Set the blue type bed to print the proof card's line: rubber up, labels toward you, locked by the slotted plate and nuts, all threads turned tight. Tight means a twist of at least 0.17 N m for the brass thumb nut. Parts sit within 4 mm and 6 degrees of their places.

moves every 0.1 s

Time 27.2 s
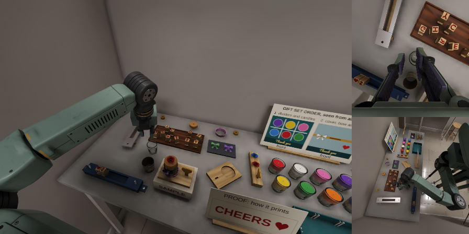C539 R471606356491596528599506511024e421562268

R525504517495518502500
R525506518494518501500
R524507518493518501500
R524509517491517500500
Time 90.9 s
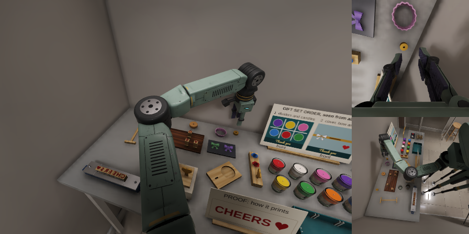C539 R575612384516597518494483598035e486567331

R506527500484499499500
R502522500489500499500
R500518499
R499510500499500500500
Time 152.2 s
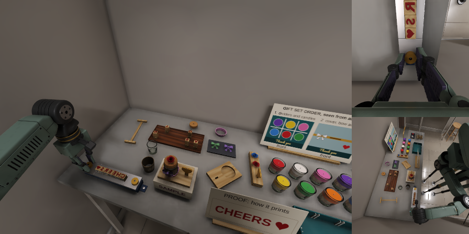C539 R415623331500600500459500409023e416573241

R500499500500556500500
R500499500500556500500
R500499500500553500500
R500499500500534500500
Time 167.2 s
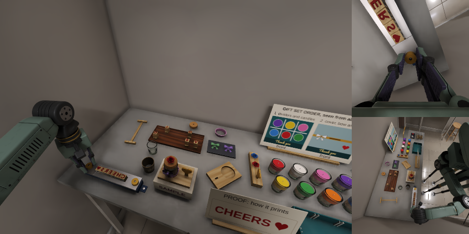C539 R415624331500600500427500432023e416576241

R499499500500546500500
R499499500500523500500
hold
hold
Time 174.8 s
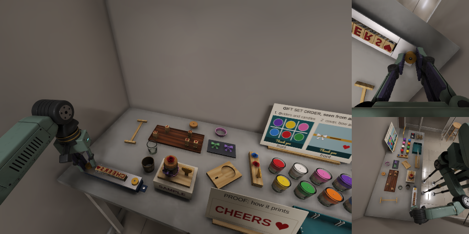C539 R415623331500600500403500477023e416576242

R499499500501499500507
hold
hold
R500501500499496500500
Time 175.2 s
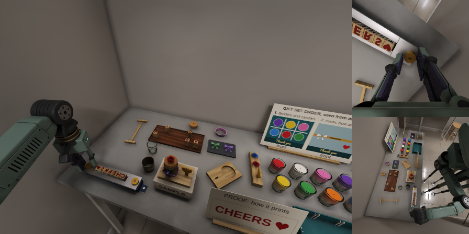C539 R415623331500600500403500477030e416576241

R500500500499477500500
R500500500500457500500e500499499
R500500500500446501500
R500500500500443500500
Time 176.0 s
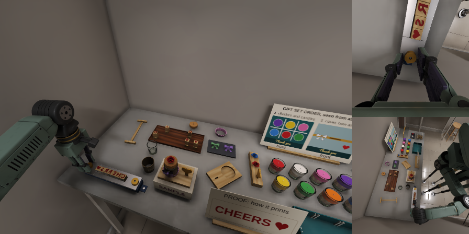C539 R415623331500600500500500400030e416573241

R500500500500443500500e500499500
R500500500500443500500
R500500500500443500500
R500500500500443500500
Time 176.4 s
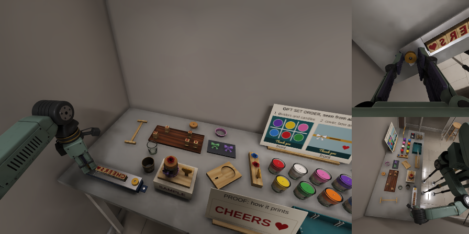C539 R415623331500600500565500424030e416572241

R500500500500442500500
R500500500500443500500
R500500500500444500500
R500500500500443500500
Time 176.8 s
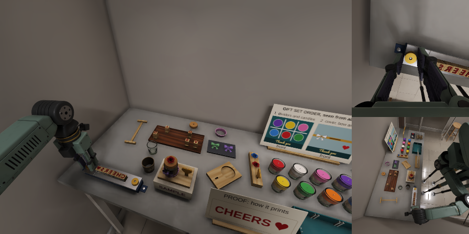C539 R415623331500600500600500506030e416569241

R500500500500443500500
R500500500500443500500
R500500500500442500500
R500500500500443500500
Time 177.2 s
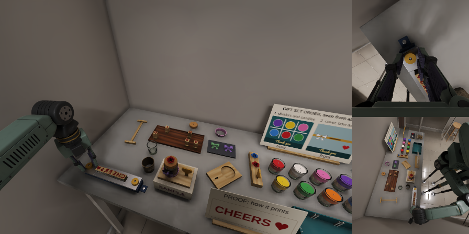C539 R415623331500600500572500570030e417565240

R500500500500443500500
R500500500500444500500
R500499500500444500500e502492500
R500500500500444500500
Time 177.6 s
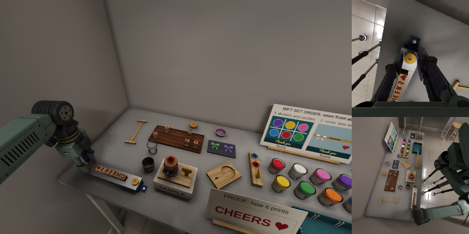C539 R415623331500600500498500600030e418561240

R500500500500444500500
R500500500500446500500
R500500500500466500500
hold
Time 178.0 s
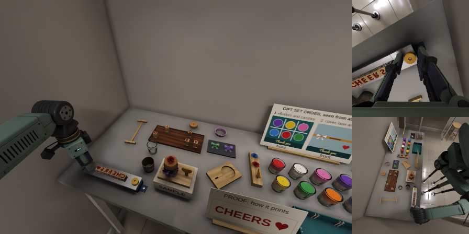C539 R415623331500600500427500568030e419557240

hold
R500500500500500500470
hold
hold
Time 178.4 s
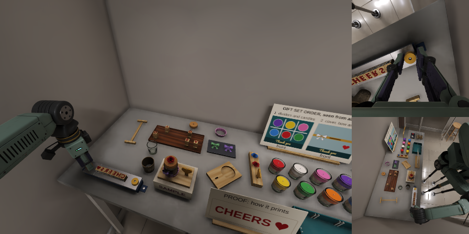C539 R415623331500600500426500567024e419556240

hold
hold
hold
R499500501500504500500
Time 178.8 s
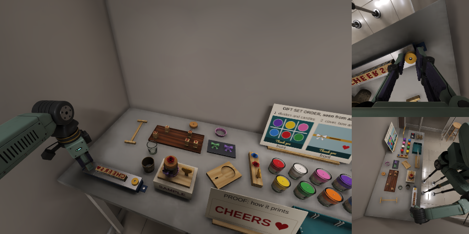C539 R415623331500600500426500567023e419556240

R499500501500522500500
R499500501500541500500
R499500501500551500500
R499499501500554500500
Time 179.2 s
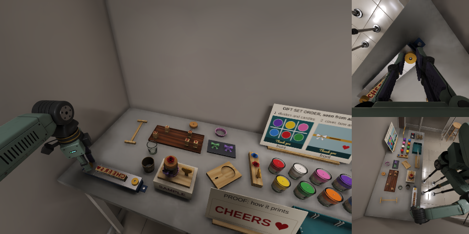C539 R415623331500600500456500590023e418559240

R500499501500554500500e497513500
R500499501500556500500
R500499501500555500500
R500499501500555500500
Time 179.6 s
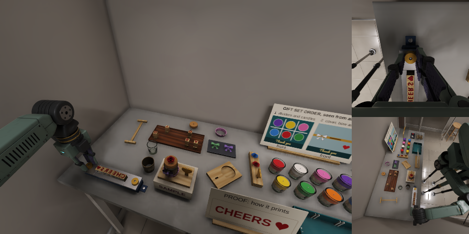C539 R415623331500600500541500591023e417564240

R500499501500554500500
R500499500500554500500
R500499500500554500500
R500499500500553500500
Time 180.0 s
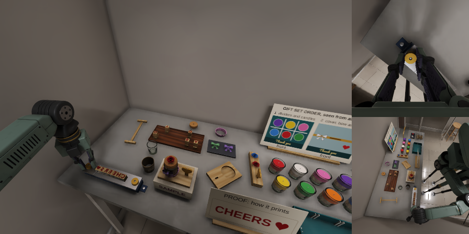C539 R415623331500600500592500538023e417567240

R500499500500555500500
R500499500500554500500
R500499500500553500500
R500499500500553500500
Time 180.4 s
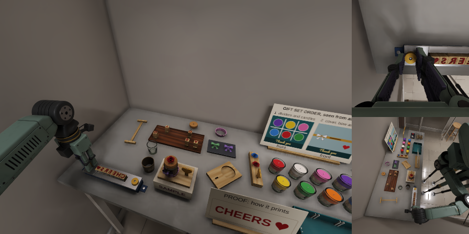C539 R415623331500600500592500462023e416570240

R500499500500554500500
R500499500500554500500
R499499500500553500500
R499499500500554500500
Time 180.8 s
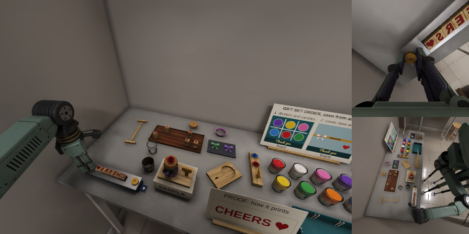C539 R415623331500600500540500408023e416572241

R499499500500554500500
R500499500500554500500e499509503
R500499500500556500500
R499499500500555501500
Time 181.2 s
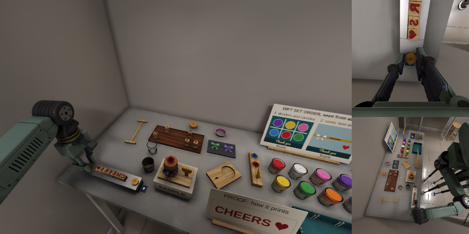C539 R415623331500600500475500403023e416575241

R498499500500556501500
R500499500500552500500
R499500500500534500500
hold
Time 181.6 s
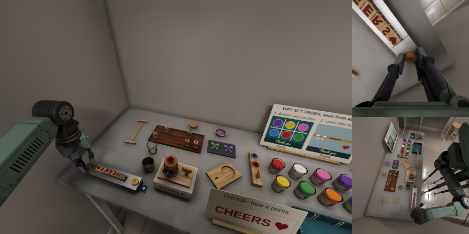C539 R415623331500600500417500444023e415577242

hold
hold
R499500500500517500500
R499500500500531500500
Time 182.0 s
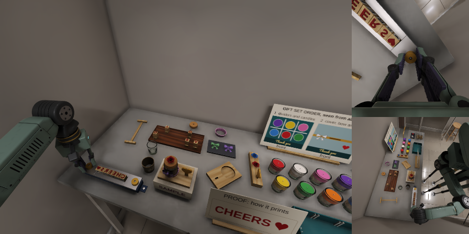C539 R415623331500600500410500456023e415577242

R499500500500525501500
hold
hold
hold
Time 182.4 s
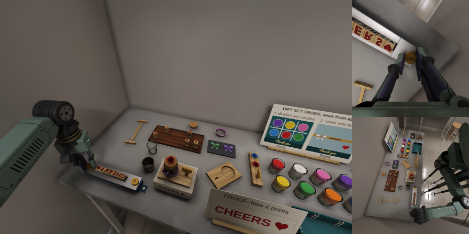C539 R415623331500600500403500476023e415577242

R499500501501501500510
R499500501501501500508
hold
R500500500
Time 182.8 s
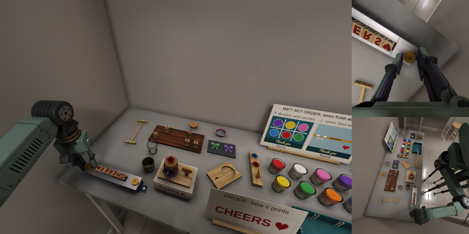C539 R415623331500600500403500476031e416577241

hold
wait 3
R500501500
hold
hold
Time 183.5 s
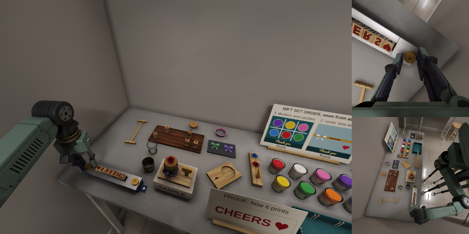C539 R415623331500600500403500477031e416577241

hold
R501493500
R501484500500499500506
R501469499501498502500
R501458499503496504521e505464493
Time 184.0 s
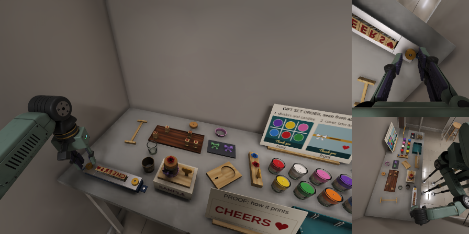C539 R415617331499600501403500475036e416574241

R502454497506492506500e507460485
R503462496509489507500e505479484
R503478498507492505500e499506492
R501492500e496519502
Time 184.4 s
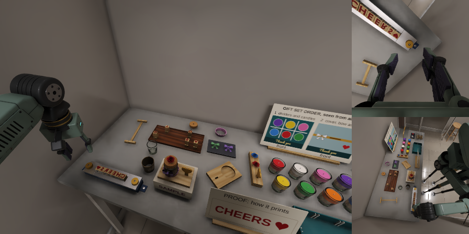C539 R416601330490599510407494463052e417565236

Re496522508
R501494499501498502513
R502480497506493505500e500503497
R503474497508491506517e499506495
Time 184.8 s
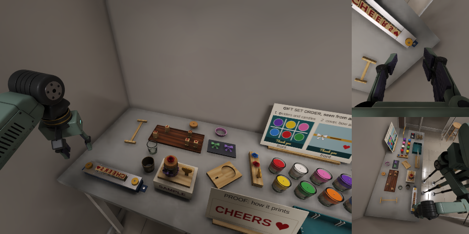C539 R417597329486598513409492459058e417569237

R502480498507493504500e499508499
R501490499503496502500e499507500
R500496500501498501500
R500499500
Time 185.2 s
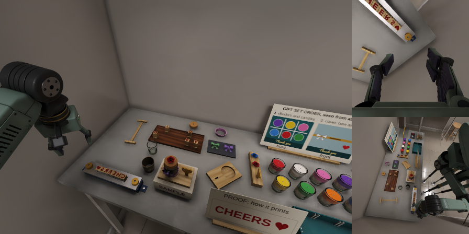C539 R417592328481596518413492452070e416572237

hold
hold
hold
hold
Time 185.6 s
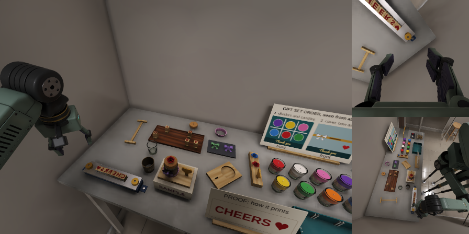C539 R417592329481596518413492452070e416572237

hold
hold
hold
hold
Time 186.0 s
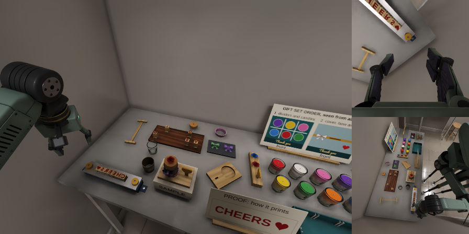C539 R417592329481596518413492452070e416572237

done
